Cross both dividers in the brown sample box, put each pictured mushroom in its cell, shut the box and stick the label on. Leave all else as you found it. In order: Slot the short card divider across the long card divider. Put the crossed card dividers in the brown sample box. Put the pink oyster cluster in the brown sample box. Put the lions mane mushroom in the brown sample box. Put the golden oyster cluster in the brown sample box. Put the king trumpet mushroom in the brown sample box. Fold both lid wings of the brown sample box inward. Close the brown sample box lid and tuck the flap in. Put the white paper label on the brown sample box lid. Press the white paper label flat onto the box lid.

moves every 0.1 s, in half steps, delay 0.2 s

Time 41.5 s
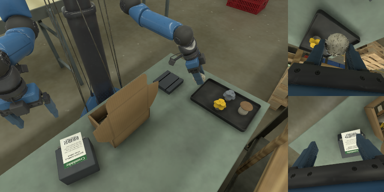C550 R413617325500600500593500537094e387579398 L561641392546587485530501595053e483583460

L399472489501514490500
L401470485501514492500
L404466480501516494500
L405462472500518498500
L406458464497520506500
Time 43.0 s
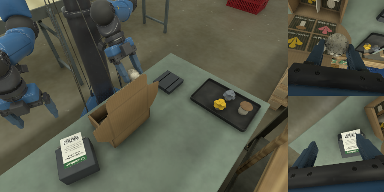C550 R413617325500600500593500537094e387579398 L487609363539584461569501572054e478583462

L498498500
hold
hold
hold
hold
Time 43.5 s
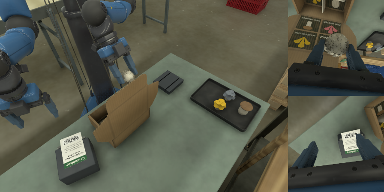C550 R413617325500600500593500537094e387579398 L484608361540583461569500572054e477583458

R500508500e500510500 L500508500e500510502
R500524500e500524500 L500524500e500524502
R500540500e500536502 L500538500e500536502
R500548500e500542502 L500548500e501540504
R500548500e500542502 L500550500e501542504
R500542500e500542502 L500542500e500540502
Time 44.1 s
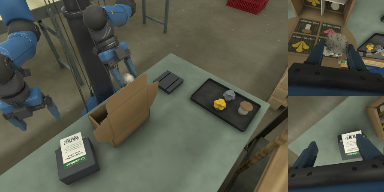C550 R413623325500600500593500537094e387583398 L484613361540583461569500572054e477588459

R500540500e500540502 L500538500e500540500
R500536500e500540500 L500536500e500540500
R500530502e500540500 L500532500e500540500
R500518500e500532498 L500518500e500534498
hold
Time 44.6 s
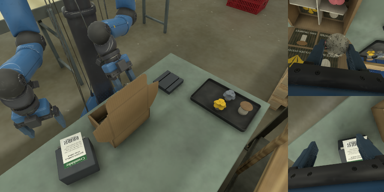C550 R413635325500600500593500537094e387595398 L484626361540583461569500572054e477599459

hold
hold
hold
hold
L503512490
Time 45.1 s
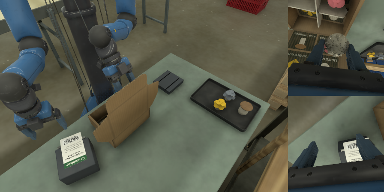C550 R413637324500600500593500537094e387599397 L484628361540583461569500572054e477603458

L509524477500502500500
L513534468
L513538464
L511534469
L507522479
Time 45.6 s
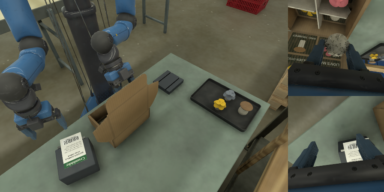C550 R413637325500600500593500537094e387599397 L486633357540583461570500571054e476603456

L503510490
L500502498
hold
hold
L500516500
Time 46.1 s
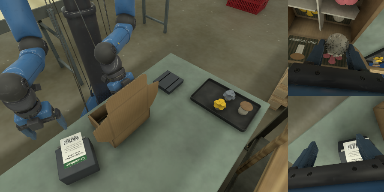C550 R413637325500600500593500537094e387599397 L488638351540583461570500571054e476602452

L500532500
L502542500500498500500
L500544500
L500544500
L500544502
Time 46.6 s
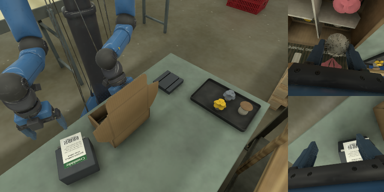C550 R413637324500600500593500537094e387599397 L488646351540583461569500572054e476603453

L500540502
L500534500
L500524500
L500516500
hold
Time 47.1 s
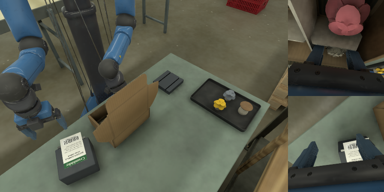C550 R413637325500600500593500537094e387599397 L488657351540583461569500572054e476603453

hold
hold
L500500502500500500510
L500500500500500500507
L500500500
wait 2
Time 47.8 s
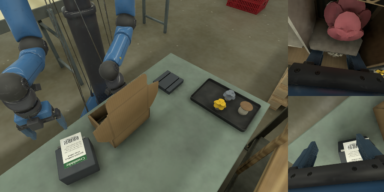C550 R413637325500600500593500537094e387599397 L488658351540583461569500572054e476603453

hold
L500486500
L500460500
L500438500
L500426502
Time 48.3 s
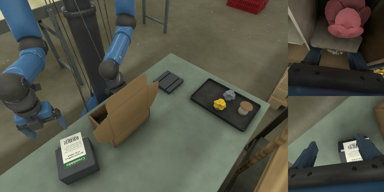C550 R413637324500600500593500537094e387599397 L488656351540583461569500572061e476603453

L508430515504498501500
L520446539508492501500
L535468566514486504500
L546486586519482507500
L557498593519478505500
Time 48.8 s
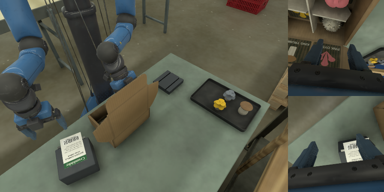C550 R413637324500600500593500537094e387599397 L491639357541585466567498575061e477603455

L568506589516476500500
L583512571511472494500
L594518548504470486500
L601520531496470485500
L605516517491472491500
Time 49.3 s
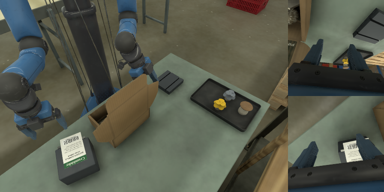C550 R413637325500600500593500537094e387599397 L509640379545588487548488587061e478603464

L606508507488476502500
L605498501484480512500
L606494493482482515500
L606496483484482514500
L603500475489480506500
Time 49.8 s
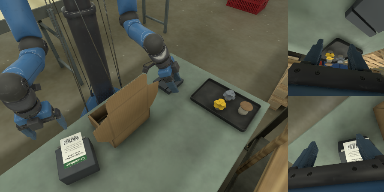C550 R413637325500600500593500537094e387599397 L538642382546588489527497596061e479603462

L600506464495480495500
L599512456502478488500
L596514451504478484500
L583512456504480484500
L564510465504484486500
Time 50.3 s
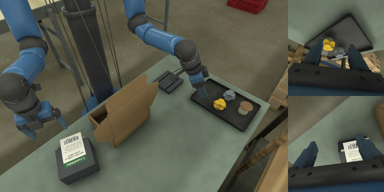C550 R413637325500600500593500537094e387599398 L568644372550587495506502600061e494599441

L540504478501492490500
L516500490
L502500498500500498500
hold
hold
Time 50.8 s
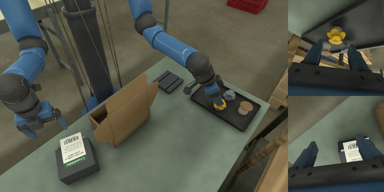C550 R413637324500600500593500537094e387599398 L578646367556583501499500600061e500595433

R500500500
hold
L500500500
L500500500
hold
hold
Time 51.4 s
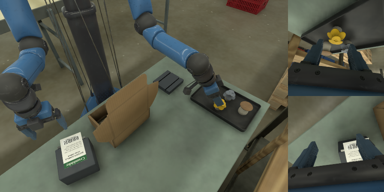C550 R413637325500600500593500537094e387599398 L578646367556583501499500600061e500595433

L512516500500498500511
L525532498
L527534498
L520528499
L518524503
L516522502
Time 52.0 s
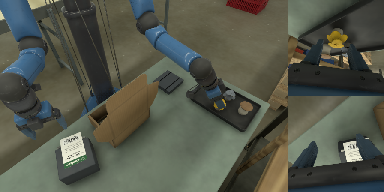C550 R413637325500600500593500537094e387599398 L582651367556583501498500600061e503593430

L514520500
L512520502
L508512501
hold
hold
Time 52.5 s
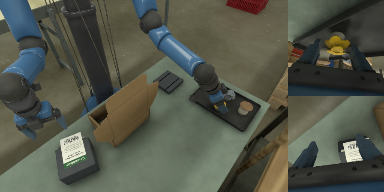C550 R413637325500600500593500537094e387599398 L586658367556583501498500600072e506591428

hold
hold
hold
L500498500
hold
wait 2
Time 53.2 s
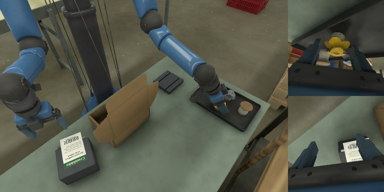C550 R413637325500600500593500537094e387599398 L586658367556583501498500600072e506591428

L500498500500500500497
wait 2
L500500500500500500496
hold
L500500502500500500497
hold
L500500500500500500497
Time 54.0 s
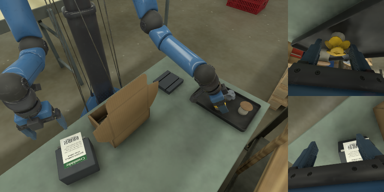C550 R413637325500600500593500537094e387599398 L586658367556583501498500600064e506591428

hold
L500498500500500500497
hold
L500500500500500500497
hold
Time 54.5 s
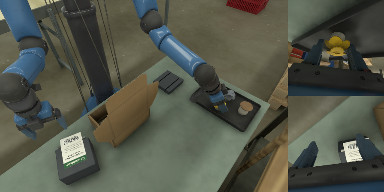C550 R413637325500600500593500537094e387599398 L586658367556583501498500600059e506591428

L500498500500500500497
hold
L500500502500500500497
hold
hold
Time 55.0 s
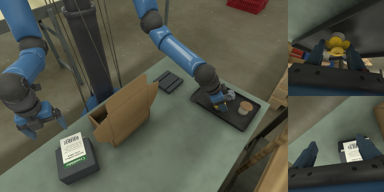C550 R413637325500600500593500537094e387599398 L586658367556583501498500600052e506590428

L500486500500500500497
L500464500
L487452504500502502500
L468452511499506504500
L442466522499510506500
